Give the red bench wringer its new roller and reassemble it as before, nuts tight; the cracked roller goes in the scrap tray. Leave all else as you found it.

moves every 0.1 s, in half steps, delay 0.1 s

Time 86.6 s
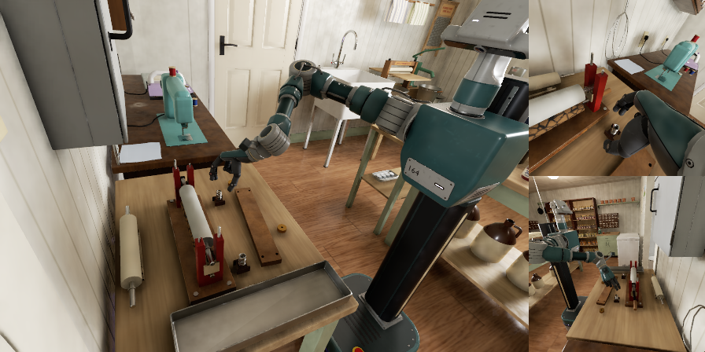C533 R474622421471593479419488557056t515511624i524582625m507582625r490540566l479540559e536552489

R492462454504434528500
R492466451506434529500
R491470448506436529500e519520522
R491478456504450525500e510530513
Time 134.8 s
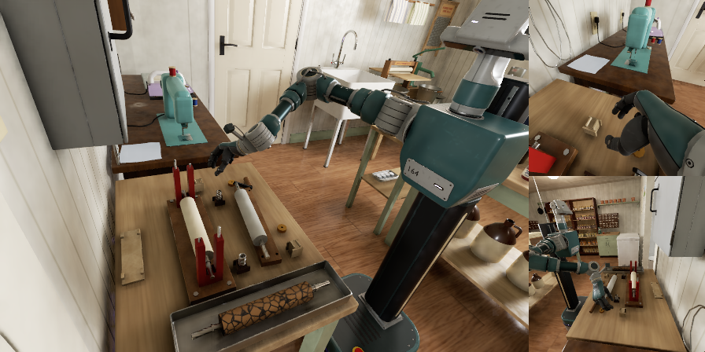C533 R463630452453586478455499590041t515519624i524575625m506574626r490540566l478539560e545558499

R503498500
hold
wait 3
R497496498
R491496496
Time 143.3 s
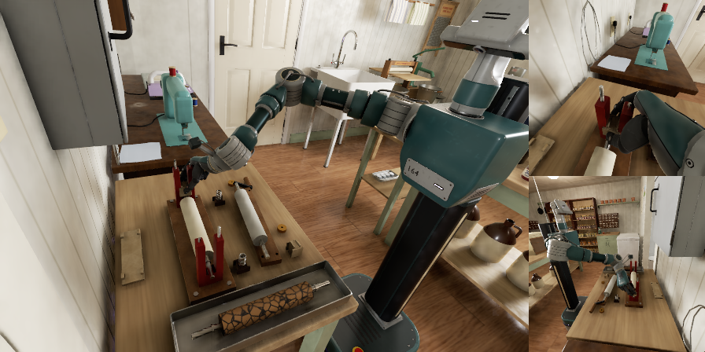C533 R446626418452585481459497591029t516525624i524569625m506569626r490543556l478542551e523555467

hold
Rt502514497i499493499m499492498
R504502498t499500500i500499500m500499500
Rt500499500i500501500m500501500
Rt500499500i500501500m500501500
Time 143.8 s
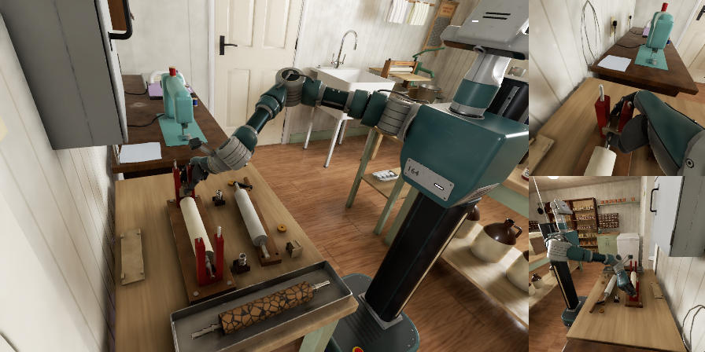C533 R446626418451585481459497591032t515523624i525570625m506570626r490543556l478542551e523555467

Rt500498500i500502500m500501500
Rt500497500i500502500m500502500
R503496500t500496500i500504500m500503500
R506490502i500502500m500503499
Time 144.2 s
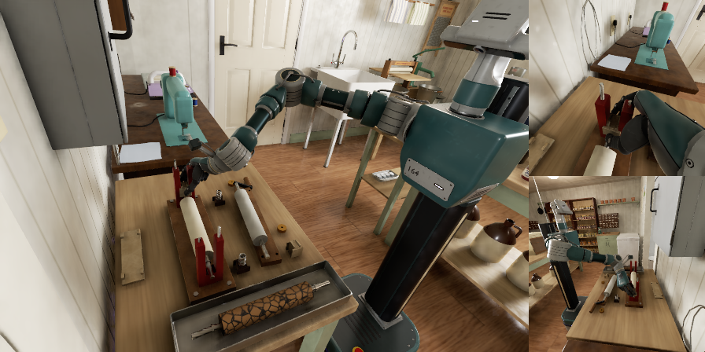C533 R446627418452585481459498591037t515521624i525573625m506573626r490543556l478542551e523555466

R514474505500500500500i499500500r500499502l500499501
R523460510r500497503l501498505
R530446513i499500500r500499505l500499503
R535440514i500501500r500499503l501499505
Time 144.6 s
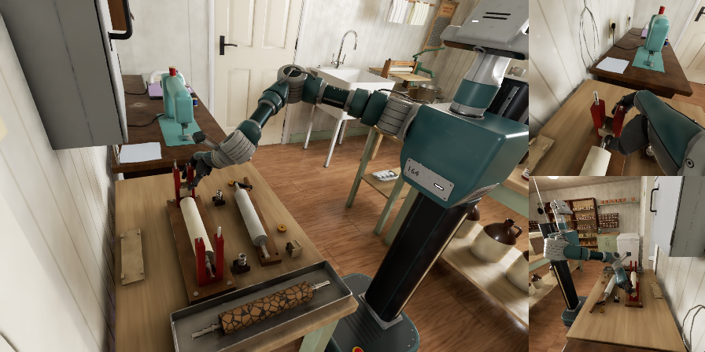C533 R450621419452585481459498591041t515519624i524574625m506575625r490541559l478540554e524553470

R533444510r500500502l501499504
R530448503r500500502
R540440493r500500502l500500502e512474514
R556428485r500500502e513468512
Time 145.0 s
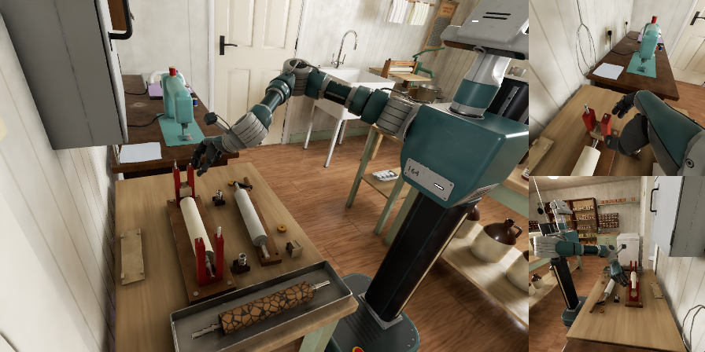C533 R457609421452585480459498591041t515519624i524575625m506575625r490541562l479539558e528549476

R575434474r500500502l500500501e510474507
R586448465r500500502e504478498
R592470454r500500502e495482484
R596488449e489484472
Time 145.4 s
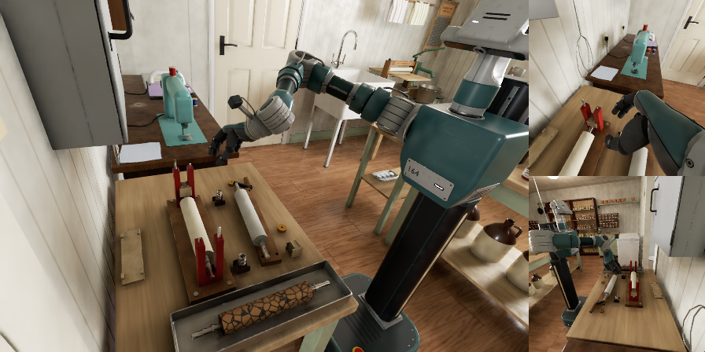C533 R473596414452585480460498591041t515519624i524575625m506575625r490541565l478539559e530543478

R597504448
R596516445e480482447
R596526445498498499500e483466430
R597532448r500499501e486458419
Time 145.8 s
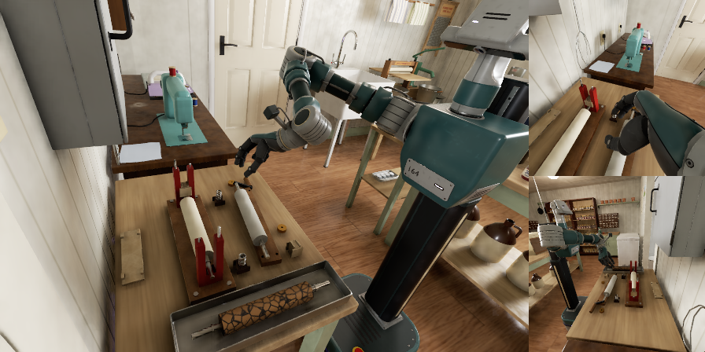C533 R493597403451585480459498591041t515519624i524575625m506575625r490541566l478539559e527539469

R594540451e486464405
R592546454e489470394
R591550456e492486387
R590552457e498496383
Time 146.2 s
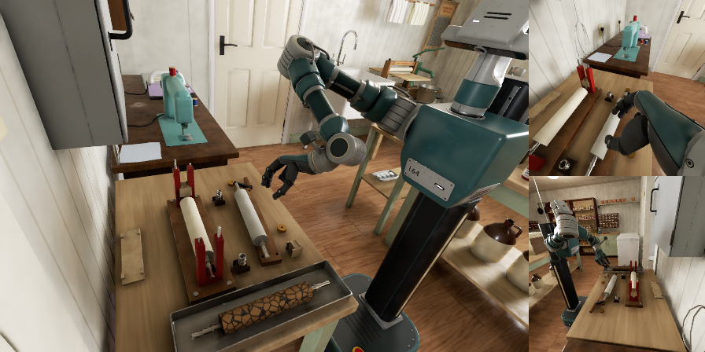C533 R513606392451584479459499591041t515519624i524575625m506575625r490540566l478539559e524531448

R588556463e502510381
R587560468e502530387
R582564474
R572564481
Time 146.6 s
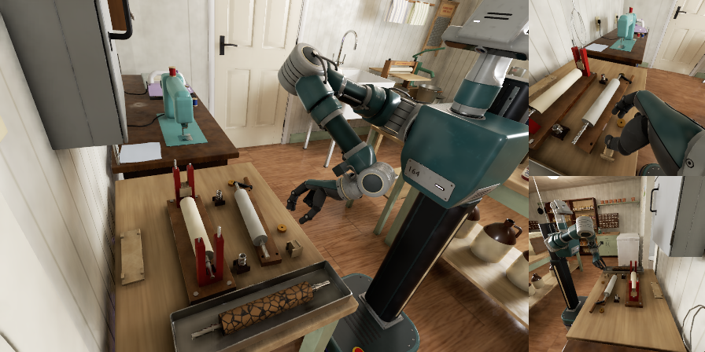C533 R532619384451584479458499591041t515519624i524575625m506575625r490540566l478539559e524533421

R552552494
R532536504
R516518505
hold
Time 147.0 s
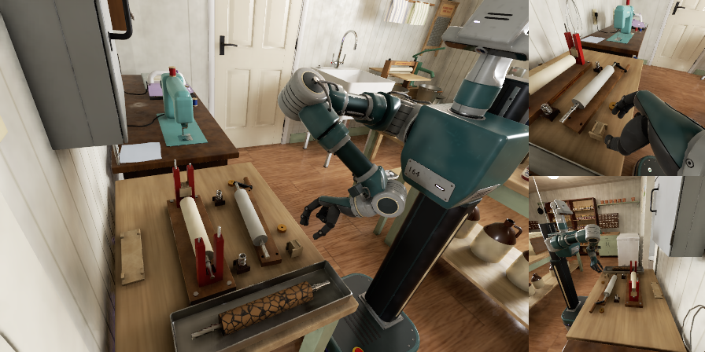C533 R541629383451584479458499591041t515519624i524575625m506575625r490540566l478539559e524544408

R501500498
hold
hold
hold
hold
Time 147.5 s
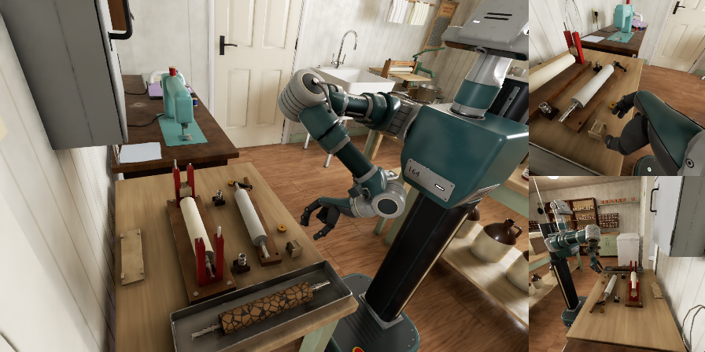C533 R541629383451584478458499591041t515519624i524575625m506575625r490540566l478539559e524545407

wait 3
R501500498
hold
hold
R503500500
R500502500
R486516492500498500500
R472532484500496500500
R466544482500496500500
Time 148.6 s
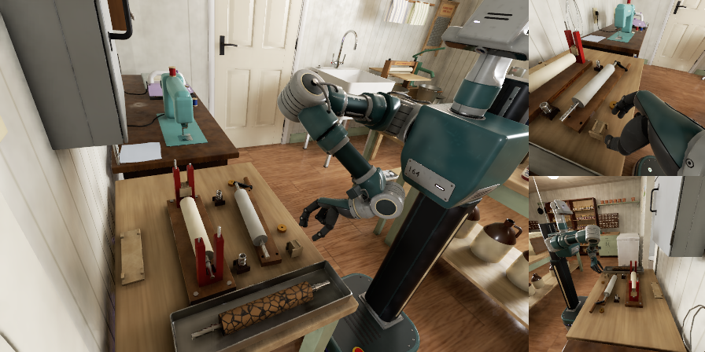C533 R539631382451584478458499591041t515519624i524575625m506575625r490540566l478539559e524546408

R470546483
R480538487500498500500
R488526493t500503500i500497500m500497500
R495512496t500505500i500495500m500495500
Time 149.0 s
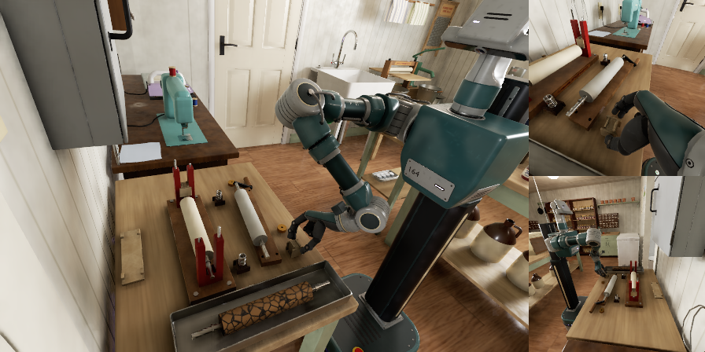C533 R533640379452585477456499590041t515519624i524575625m506575625r490540567l478539559e523551407

Ri500495500m500495500
Rt499504500i500495500m500495500
Rt500499500i500499500m500495500
R503500500t500504499i499497499m500498499r500500499
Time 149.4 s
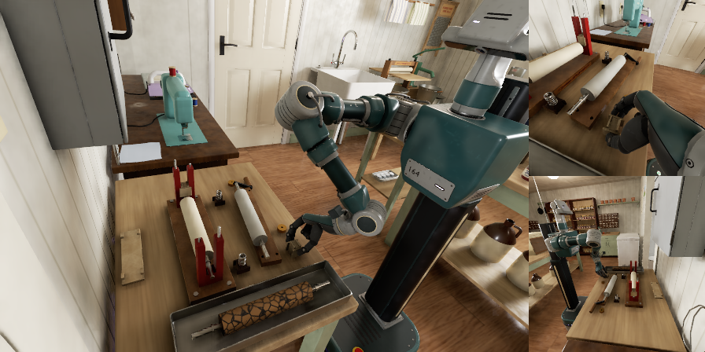C533 R532642378452585477455499589033t515522624i524570626m506570625r490540566l478539559e523552407

Rt501516496i499493498m500494497r500500498l501500498
Rt502527492i499488497m499490496r500500497
Rt503529491i499486496m499488495r500500497l501500497
Rm499487495r500500497
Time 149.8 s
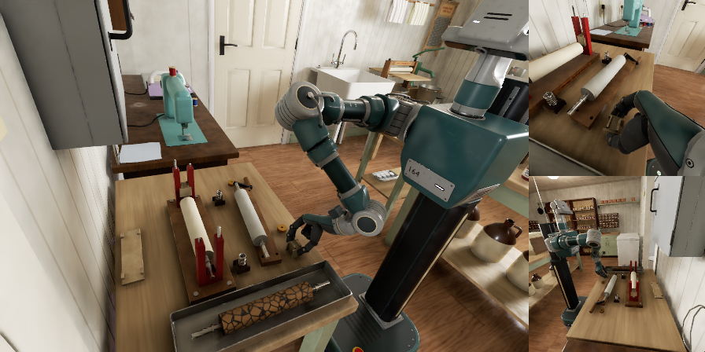C533 R532642378452585477455499589030t515523624i524569625m507569625r490540565l479539558e523552407

Ri498485496r500500497l500500498
R503496500r500500497l500500498
R501482498r500500497l500500498
R500466497
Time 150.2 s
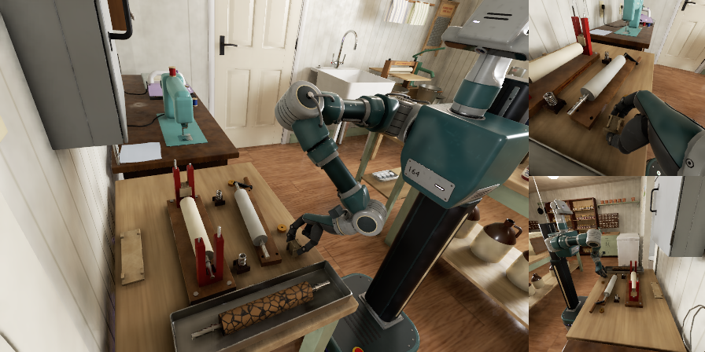C533 R532641378452585477455499589029t515524624i524568625m506568625r490540560l479540555e523552407

R492448494r500501497l500501498
R481434488498500499500
R463424480496502499500
R450420473496502499500r499501499l500501499
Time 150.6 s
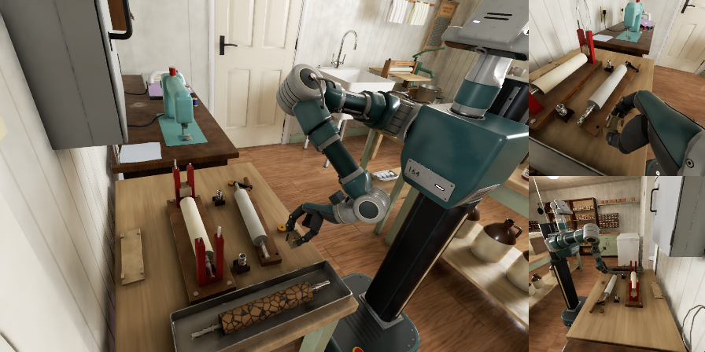C533 R528629376452585476456500590029t515524624i524568625m506568625r490540557l479541552e523543412

R441420468e508438543
R438424466496500499500e510450537
R435428464494502498500r500502499l500501499e508460536
R432430464494502498500
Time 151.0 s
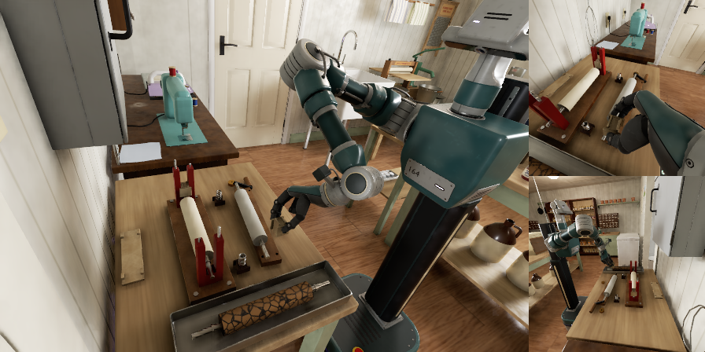C533 R515612370453585474457504590029t515524624i524568625m506568625r490541557l478542552e525531421

R429432462494500498500
R427436460494502498500
R426440459494502498500
R426444459496500499500
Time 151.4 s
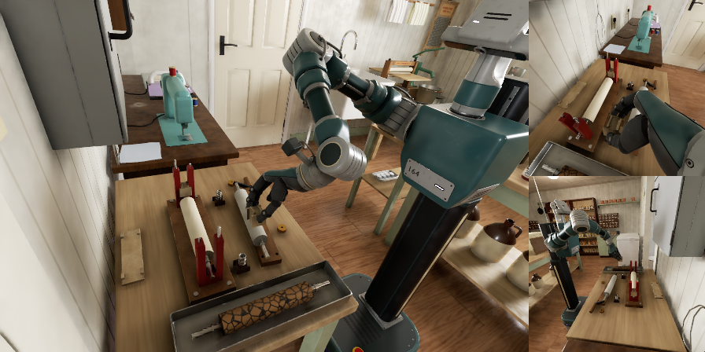C533 R498598362455585471459509591029t515524624i524568625m506568625r490543556l478542551e526525426

R424452458496500499500
R426462459496502499500
R438484466
R455506474497500500500
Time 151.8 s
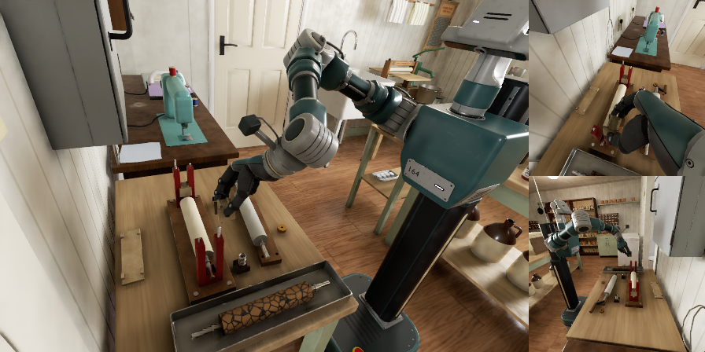C533 R481588353457585469460512591029t515524624i524568625m506568625r490543556l478542551e527525423

R476534485
R492552494
R501550496
R504538498
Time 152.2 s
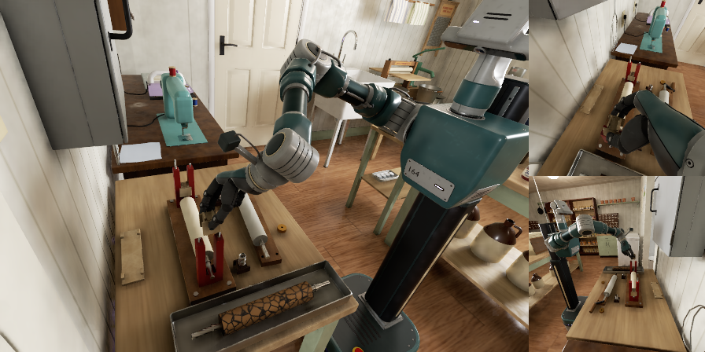C533 R476596351457585469460513591029t515524624i524568625m506568625r490543556l478542551e525530419

R506520499
hold
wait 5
R501500498
R501504498
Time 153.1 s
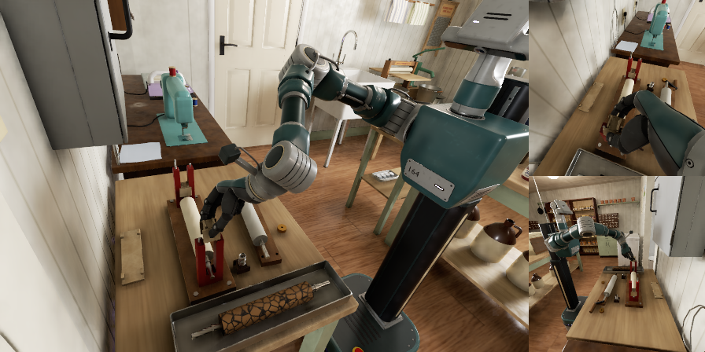C533 R476600350457584469459513591029t515524624i524568625m506568625r490543556l478542551e524533418

R503508500
R503508500e501500496
R504506498
R506502495502500501500
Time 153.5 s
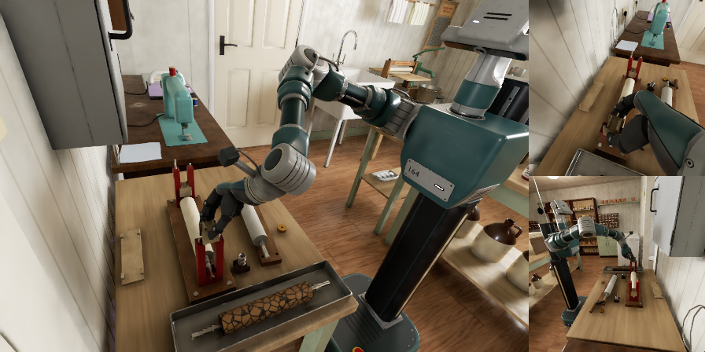C533 R476602350456584469460513591029t515524624i524568625m506568625r490543556l478542551e524533418

R506502495506500502500
R505504494511500506500e501514478
R506506492514500508500e502518474
R506508495515500506500e501522476
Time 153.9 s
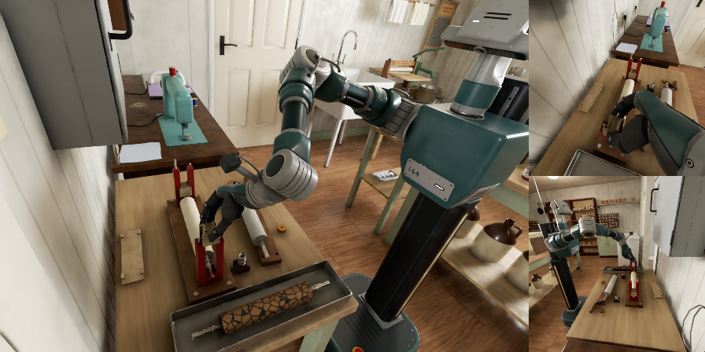C533 R476602350455585471459510591029t515524624i524568625m506568625r490543556l478542551e525534415

R505506496512500504500e500518480
R504502498506500502500
hold
hold
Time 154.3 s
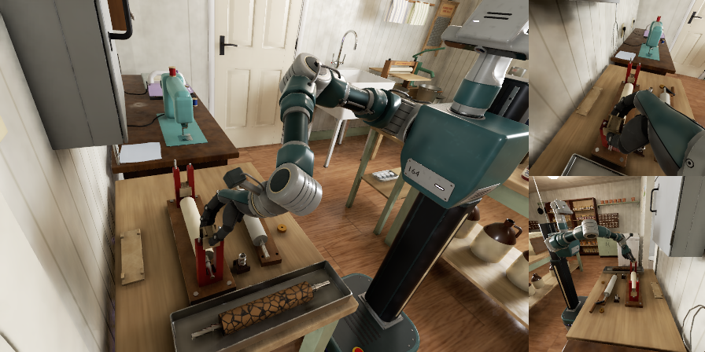C533 R477604349452585479459499591029t515524624i524568625m506569625r490543556l478542551e525537411

R503516500
R503532500
R503546500
R504552501
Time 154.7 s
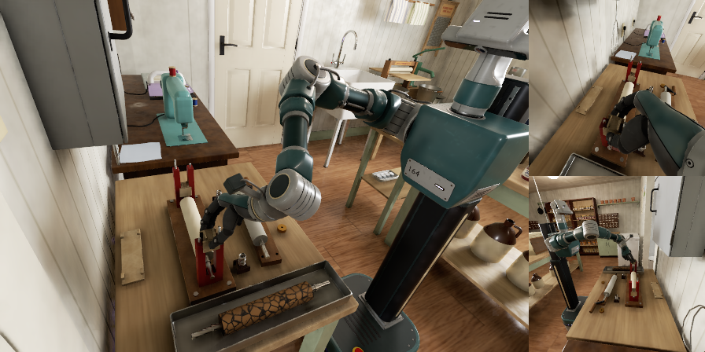C533 R477607349452585479459499591029t515524624i524568625m506568625r490543556l478542551e525539410

R506554499e492546494
R503552500e491554496
R503546500e494546495
R504536501
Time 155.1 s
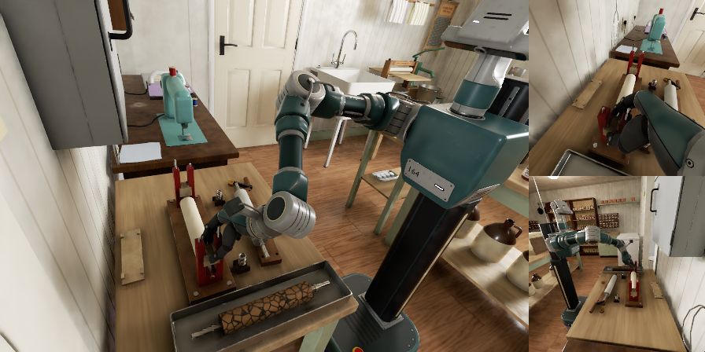C533 R477619349452585480459499591029t515524624i524568625m506568625r490543556l478542551e523548409

R504524501m500488496
R503516500
R503508500
hold
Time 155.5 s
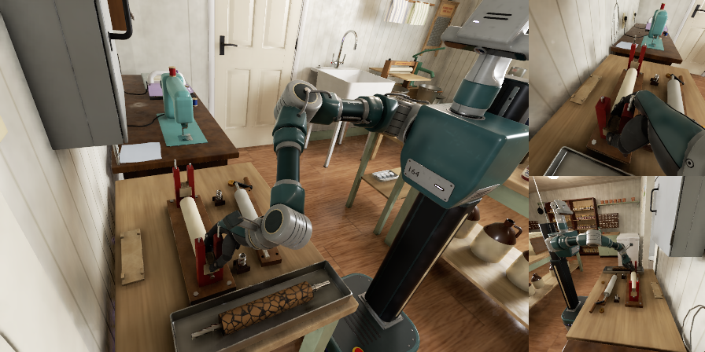C533 R477625349452585479459499591029t515524624i524568625m507569625r490543556l478542551e523552409

hold
Rt502521494i498489497m499491497
Rt501507499i499496499m500497499
Rt500499500i500501500m500501500
Rt500499500i500501500m500501500
Rt500499500i500502500m500502500
R503500500t500498500i500502500m500502500
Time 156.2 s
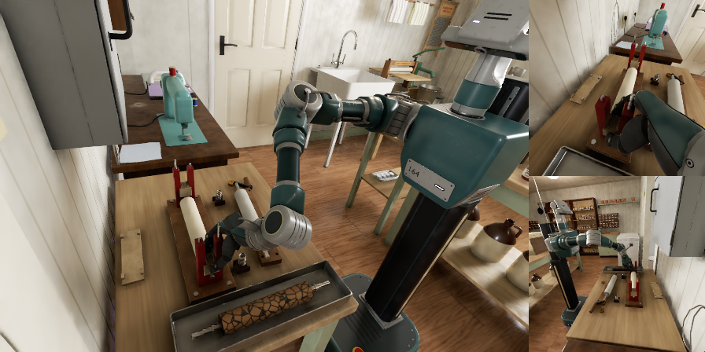C533 R477626349452585479459499591033t515522624i524570625m507570625r490543556l478542551e523552409

R504498501t500496500i500504500m500504500
R507492500i500503500m500503500
R512478504t500499500r500500503l501498503
R521462508r500499504l501497504
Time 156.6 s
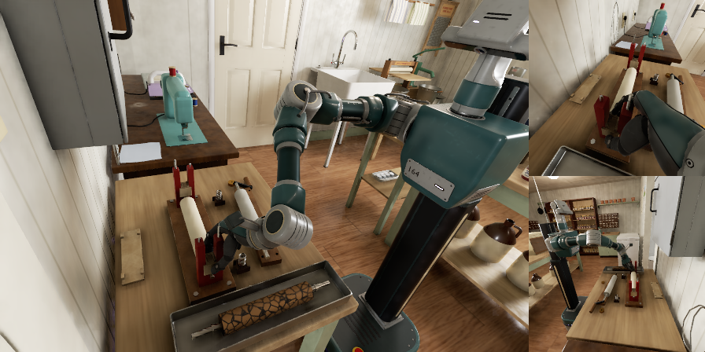C533 R477626349452585479459499591040t515519624i524574625m507574625r490543556l478542551e523552409

R529448512r500498507l500499503
R532444514l500499502
R528454513500498500500r500501503l500500502
R520466517504494498500t500497500i500503500m499503500r500500502
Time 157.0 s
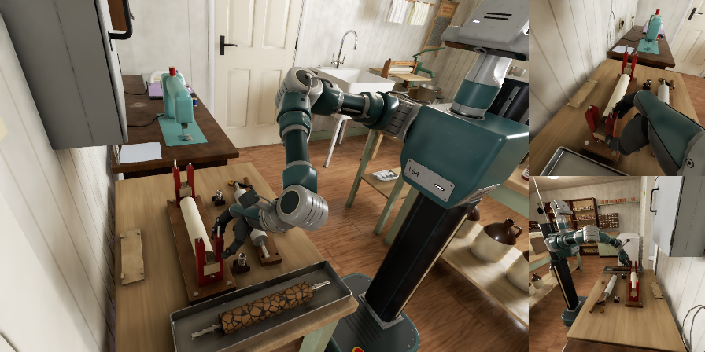C533 R483614352452585479459499591040t515519624i524574625m507574625r490541563l478540555e523545413

R514478535510484493500t500492500i500508500m499508500r500500502l500500502
R508484556515470486500
R502492574520458480500i500505500m500505500r500499501l500500502
R500498583522448477500r500499501
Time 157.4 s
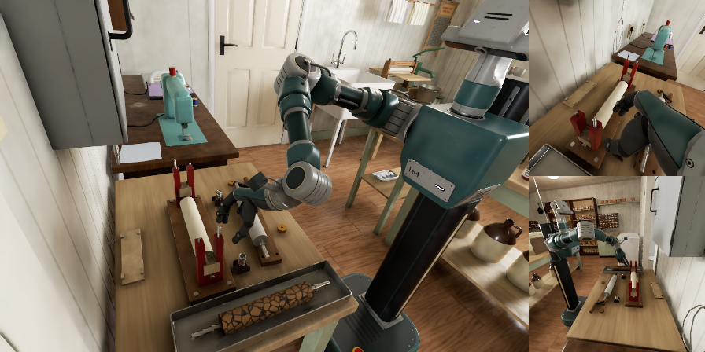C533 R486610362462590479444495583054t515512624i524581625m506582625r490541565l478540557e522539423

R498504579519442474500l501500501
R499508572516442472500l501500501
R497510568512442471500
R495512566508442473500l500499501
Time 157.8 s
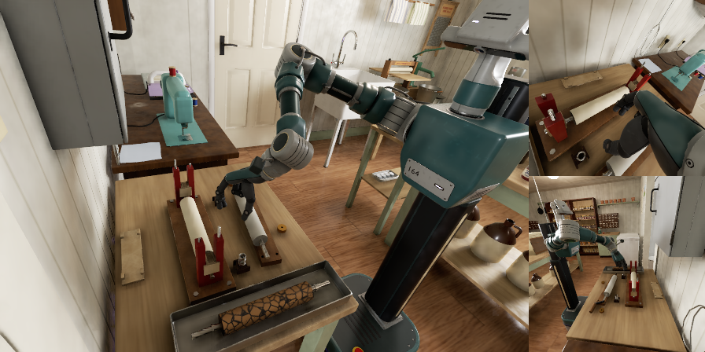C533 R486612379491598482414501551056t515511624i524583625m506583625r490540566l479540559e522536448

R495514566503444472500e528516606
R497516568499444472500e531524596
R496520569494446471500e533532592
R495524574490448470500
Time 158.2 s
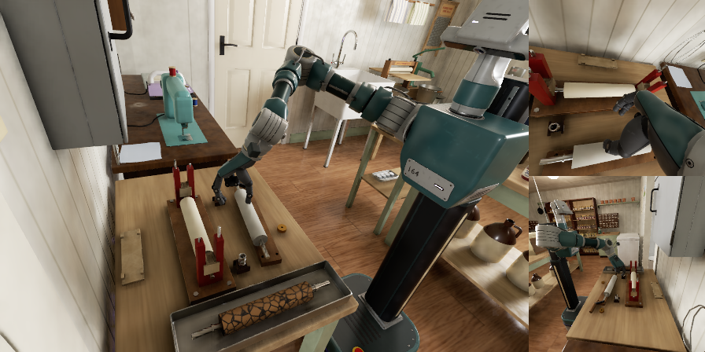C533 R486616392517597485403519517057t515511624i524583625m506583625r490540566l478539560e528539471

R499530574488454473500
R503534570487460478500
R508532549490472483500
R511528526494484491500
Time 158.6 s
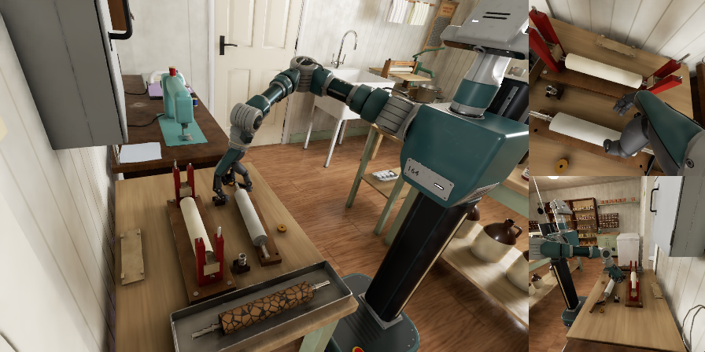C533 R487623410544589486411540479057t515511624i524583625m506583625r490540566l478539560e535548487

R508516509498492496500
R504504501
hold
hold
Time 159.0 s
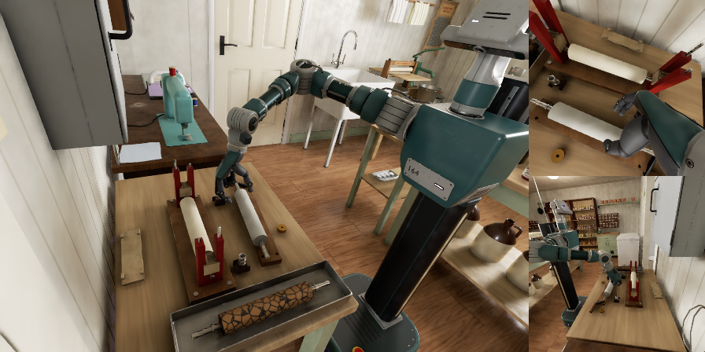C533 R488626412547587487414543473057t515511624i524583625m506583625r490540566l478539560e536551489

hold
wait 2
R515520494499498502500
R527542490499496502500
R534552491
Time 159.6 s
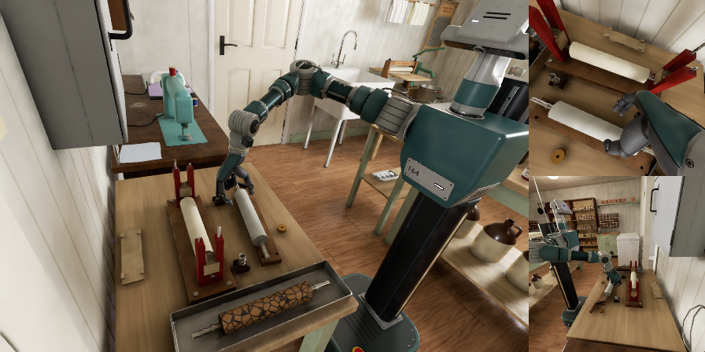C533 R490630411547587488414543472057t515511624i524583625m506583625r490540566l478539560e536551488

R532550491500498500500t500503500i500497500m500497500
R526540492t500505500i500495500m500495500
R519528494t500505500i500495500m500495500
Rt500505500i500495500m500495500
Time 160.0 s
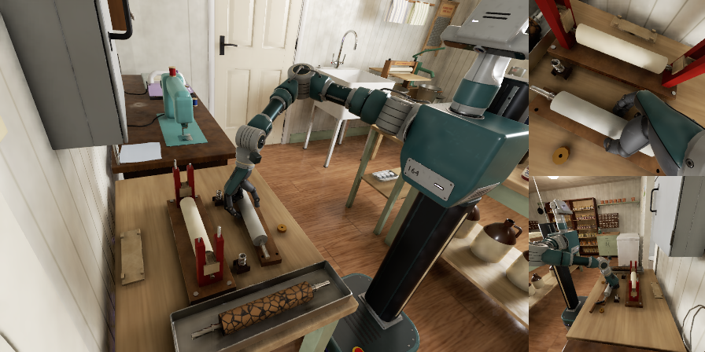C533 R496639410547587488414543471050t515514624i524579625m506579625r490540566l478539560e535555488

R503502500i500495500m500495500
Rt500504500i500495500m500495500
Rt499504500i499500500m500499500
Rt499500500i500499500m500499500
Rt501515497i499491498m500492497r500500498l501501499
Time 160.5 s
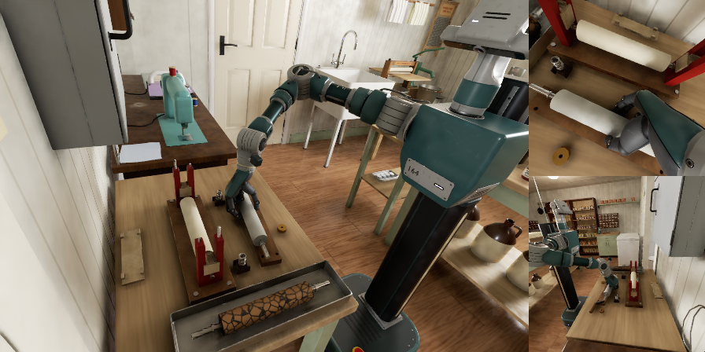C533 R496641410547587488414542471042t515519624i524576626m506575626r490540566l478539560e535555488

Rt503530492i499482496m500484495r500500497l501500497
Rt504540485i498477494m499479492r500500497l501500497
Rr500500497l501500497
Rt504540484i497477493m499479492r500500497
Rr500500497l500500498
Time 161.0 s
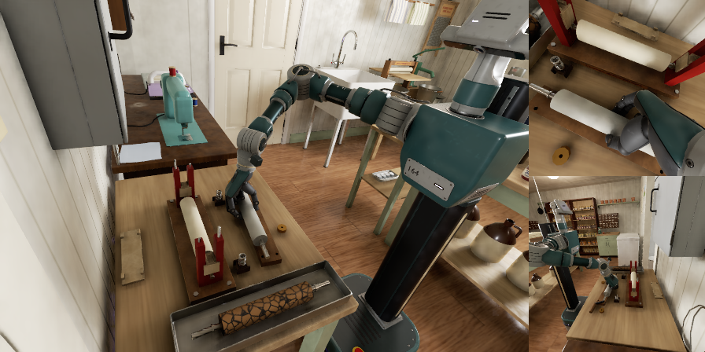C533 R496641410547587488414542471037t515521624i524573625m506573625r490540563l479539557e535555488

R503498500r500500497l500500498
hold
Rr500501497l500501498
R503490500
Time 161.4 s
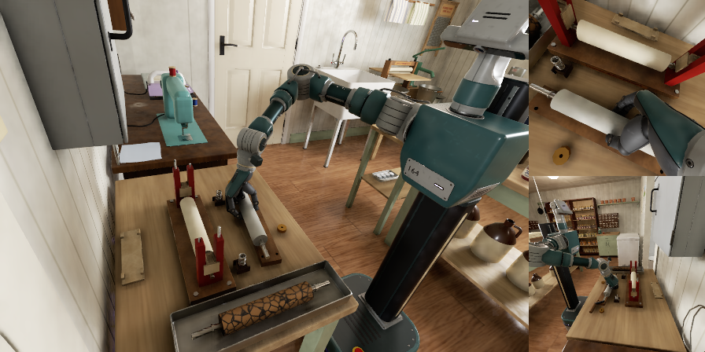C533 R496641410547587488414542471037t515521624i524573625m506573625r490540559l479539554e535555488

R504476498
R498456493498500506500m500478492r499501499l500501499
R490438490495498514500
R481422486492498521500
